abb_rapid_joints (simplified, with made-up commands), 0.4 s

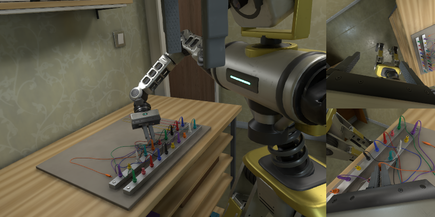R joints 46 100 -86 103 146 -62 -121, 248 -369 862, 1 75 -66, 100 -1 0, 6. L joints 160 40 -113 101 145 -106 58, 294 174 1268, 0 0 -100, 0 -100 0, 110. Torso joints 408. Base. Camera 411 460 1312, -24 -90 -36, -95 29 -10
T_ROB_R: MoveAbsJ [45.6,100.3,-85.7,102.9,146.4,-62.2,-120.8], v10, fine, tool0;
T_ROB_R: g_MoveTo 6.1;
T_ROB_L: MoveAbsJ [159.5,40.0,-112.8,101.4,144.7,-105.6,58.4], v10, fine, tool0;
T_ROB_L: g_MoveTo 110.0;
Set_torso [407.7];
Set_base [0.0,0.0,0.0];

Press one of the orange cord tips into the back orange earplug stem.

T_ROB_R: MoveAbsJ [45.5,100.6,-85.4,103.6,145.5,-61.8,-119.9], v10, fine, tool0;
T_ROB_R: g_MoveTo 22.0;
T_ROB_L: MoveAbsJ [159.5,40.0,-112.8,101.2,144.8,-105.7,58.4], v10, fine, tool0;
